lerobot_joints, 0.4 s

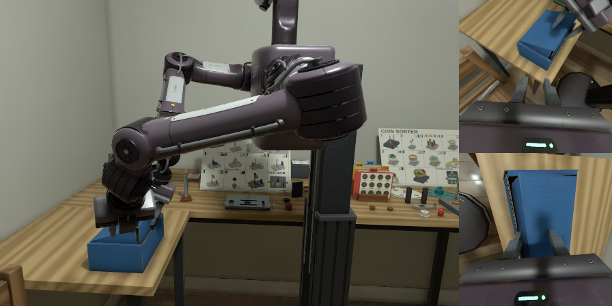R joints 99 -7 -123 93 -62 -13 106, 455 55 913, 36 -4 -93, 93 -10 37, 51. L joints 44 86 -60 109 -46 23 47, 451 286 986, 25 -62 -74, -93 -37 0, 30. Torso joints 800. Base. Camera 257 959 1304, -5 -97 -22, -100 5 1
{"right_j1.pos": 99.5, "right_j2.pos": -6.6, "right_j3.pos": -122.5, "right_j4.pos": 93.4, "right_j5.pos": -61.6, "right_j6.pos": -13.3, "right_j7.pos": 106.2, "right_grip.pos": 46, "left_j1.pos": 43.5, "left_j2.pos": 86.3, "left_j3.pos": -59.7, "left_j4.pos": 109.1, "left_j5.pos": -45.9, "left_j6.pos": 22.6, "left_j7.pos": 46.9, "left_grip.pos": 27, "t1.pos": 799.7, "forward.pos": 0.0, "left.pos": 0.0, "turn_left.pos": 0.0}

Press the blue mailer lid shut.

{"right_j1.pos": 96.7, "right_j2.pos": -3.6, "right_j3.pos": -120.4, "right_j4.pos": 85.0, "right_j5.pos": -60.4, "right_j6.pos": 2.4, "right_j7.pos": 95.3, "right_grip.pos": 44, "left_j1.pos": 43.6, "left_j2.pos": 86.1, "left_j3.pos": -59.7, "left_j4.pos": 108.8, "left_j5.pos": -46.1, "left_j6.pos": 22.6, "left_j7.pos": 46.8, "left_grip.pos": 27, "t1.pos": 799.5, "forward.pos": 0.1, "left.pos": 0.0, "turn_left.pos": 0.0}
